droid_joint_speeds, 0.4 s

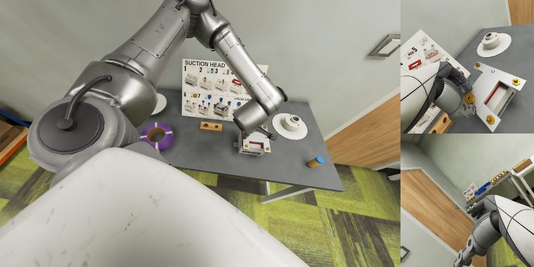R joints 165 91 113 140 -61 -88 -116, 378 -479 325, 94 30 -17, 31 -95 6, 104, tips 9 -10 133, 25 112 135, 7 113 135, -11 113 131. L joints 95 43 -102 123 -130 76 -61, 501 81 118, -1 -2 -100, -99 -13 1, 31, tips 15 -26 134, 26 -74 135, 7 -74 135, -11 -43 70. Torso joints 784. Base. Head 38 57. Camera 110 41 620, 43 34 -83, 62 -79 0

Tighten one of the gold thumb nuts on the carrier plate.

[0.00, 0.00, 0.00, 0.00, 0.00, 0.00, -0.01, 0.00, 0.000, 0.000, 0.000, 0.000, 0.000, 0.000, 0.000, 0.000, 0.000, 0.000, 0.000, 0.000, -0.15, -0.39, 0.22, -0.62, 0.82, 0.85, 1.25, 0.70, 0.000, 0.000, 0.000, 0.000, 0.000, 0.000, 0.000, 0.000, 0.000, 0.000, 0.000, 0.002, 0.001, 0.000, 0.000, 0.000, 0.00, 0.00]
